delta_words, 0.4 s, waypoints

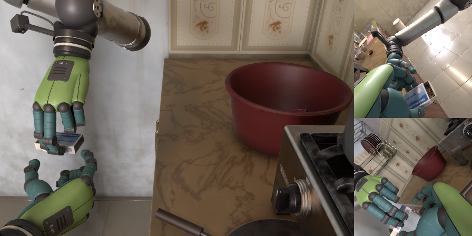R -180 338 448, -35 1 94, 94 0 35, 41, tips 15 9 125, 15 85 126, 6 44 74, -10 40 66, -22 39 60. L -193 332 501, 1 100 -1, 16 1 99, 35, tips 15 -20 124, 24 -69 126, 6 -70 125, -10 -42 56, -22 -42 51. Camera 547, 0 50 87, 100 0 0

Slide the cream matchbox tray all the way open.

R right 21 down 1 near 4 tipnear 3 cw 25 close 3t500502500i500498500m500500501r500500500l501500500 L right 50 away 13 tipnear 1 ccw 25 close 15t501491498i499505499m500503499r500500500l500500500
